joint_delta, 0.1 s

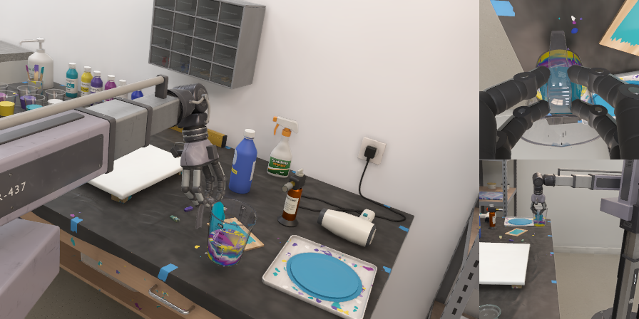R joints -72 99 99 -22 -95 13, 336 600 167, 33 -19 -93, 52 85 1, 13, tips 18 -14 145, 18 15 146, -18 18 146, -18 -17 146. Torso joints 865. Camera 416 -352 691, -2 92 -39, 98 9 16

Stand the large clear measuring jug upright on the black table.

R496501501487496503487t500524488i500461477m500458472r500543470 T472
